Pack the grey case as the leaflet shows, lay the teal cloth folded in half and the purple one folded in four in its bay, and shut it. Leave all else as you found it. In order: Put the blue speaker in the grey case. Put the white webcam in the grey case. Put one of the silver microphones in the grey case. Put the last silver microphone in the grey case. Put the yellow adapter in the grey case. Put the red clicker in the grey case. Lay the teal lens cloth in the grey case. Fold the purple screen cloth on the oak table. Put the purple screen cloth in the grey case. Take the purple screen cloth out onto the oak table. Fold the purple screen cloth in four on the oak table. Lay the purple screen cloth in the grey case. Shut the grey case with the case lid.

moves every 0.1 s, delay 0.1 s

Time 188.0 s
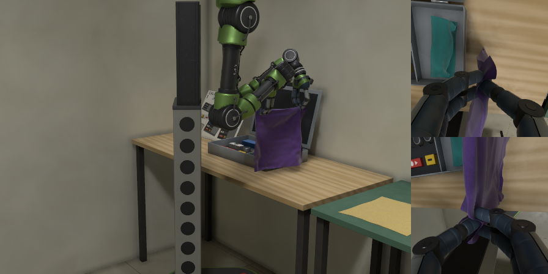C513 R564606811486595528557531424000t500491644i512503646m488502645e519596736 L613606847500600500560500420000t500508645i512496647m488496646e530597856

hold
hold
hold
hold
hold
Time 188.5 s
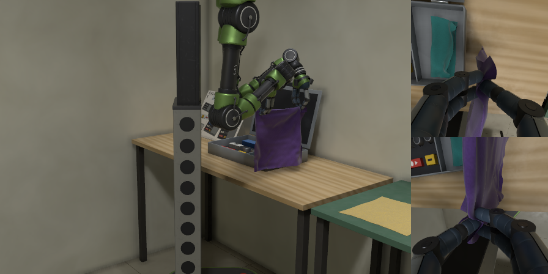C513 R564606811486595528557531424000t500491644i512503646m488502645e519596736 L613606847500600500560500420000t500508645i512496647m488496646e530597856

hold
R499510499497500495500 L500506498
R500519497494501490500 L502513496
R504526491491501487500 L506519490
R509527484490501486500 L510521484
R515525476491501486500 L516520476
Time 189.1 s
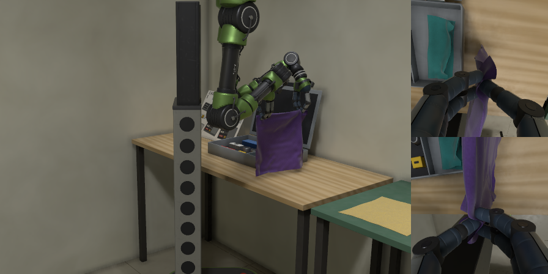C513 R566613808498598520559517421000t500491644i512503646m488502645e516595733 L615611845500600500560500420000t500508645i512496647m488496646e529597856

R520521471492501487500 L521519470
R523519467492501488500 L524518466
R524519466492501489500 L525518465
R524520465492501489500 L526519464499500499500
R524522464492501489500 L526521464
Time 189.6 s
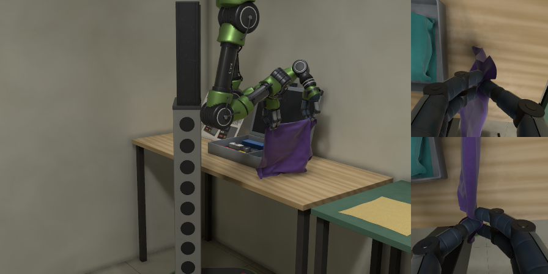C513 R576622795515599509560498420000t500491644i512503646m488502645e509594731 L625619831500600501560501420000t500508645i512496647m488496646e535597855

R524524464492501489500 L526523463
R524526464492502489500 L526525463m500520489
R525526464493502489500 L526525463
R525526464493501489500 L526526463
R525526464493501489500 L526526463
